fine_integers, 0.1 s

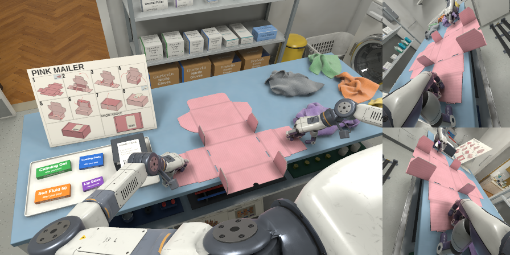R 503 -321 -1, 3 4 -100, 51 86 5, 28, tips 16 17 107, 16 77 108, 6 43 74, -10 40 66, -21 39 60. L 508 192 -2, 2 -4 -100, -49 87 -5, 27, tips 16 -18 107, 16 -76 107, 6 -44 74, -10 -41 66, -21 -39 60. Base. Camera -1 325 833, 64 -23 -74, -33 -94 1
50261,-32093,-50,8197,30187,774,2777,1587,1742,10667,1621,7692,10787,614,4346,7445,-957,4037,6605,-2117,3940,5967,50821,19203,-162,-7895,30255,-685,2739,1572,-1755,10662,1615,-7630,10722,609,-4358,7405,-979,-4055,6585,-2132,-3943,5975,0,0,0

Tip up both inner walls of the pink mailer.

50276,-31836,-410,8193,30173,776,2779,1593,1748,10669,1582,7659,10727,615,4347,7422,-964,4017,6537,-2098,3942,5975,50851,18905,-491,-7883,30234,-693,2763,1578,-1762,10665,1617,-7622,10698,609,-4359,7414,-981,-4060,6591,-2109,-3942,5981,-1,-11,1
